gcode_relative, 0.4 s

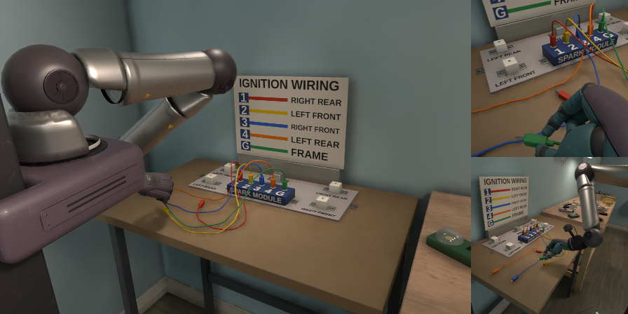R 464 153 61, 49 40 -77, 63 -77 0, 2, tips 15 35 124, 16 59 125, 6 45 63, -10 43 56, -22 42 51. Base. Camera -294 -489 503, 84 43 -33, 44 -90 -5

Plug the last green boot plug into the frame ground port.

G91 G1 X66.2 Y-48.2 Z37.1 A-12.7 B6.3 C8.3 S0.0
M100 (little) 0.6 0.0 1.0
